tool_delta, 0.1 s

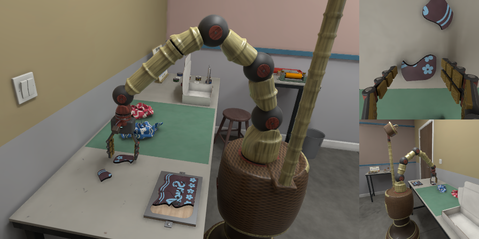R -216 621 912, -4 100 0, -99 -4 12, 96. Base. Camera 653, 2 43 90, 100 -5 0

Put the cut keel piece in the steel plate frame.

R499499509505499500500 B500500500
